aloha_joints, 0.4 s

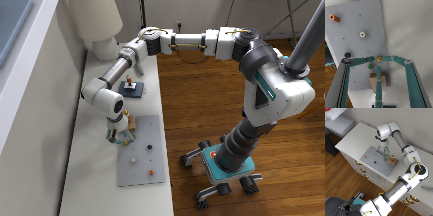R joints 89 31 -83 80 -96 92 -82, 606 -88 852, 0 0 -100, 65 -76 0, 29, tips 0 -21 199, 17 10 199, -19 11 199. Torso joints 280. Camera 533 337 1689, -14 -54 -83, -96 26 -1
[1.559, 0.546, -1.454, 1.401, -1.675, 1.614, -1.438, 0.17, 0.000, -0.021, 0.199, 0.017, 0.010, 0.199, -0.019, 0.011, 0.199, 0.280]

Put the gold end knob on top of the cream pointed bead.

[1.516, 0.543, -1.471, 1.393, -1.706, 1.566, -1.441, 0.12, 0.000, -0.020, 0.199, 0.015, 0.009, 0.199, -0.017, 0.009, 0.199, 0.280]
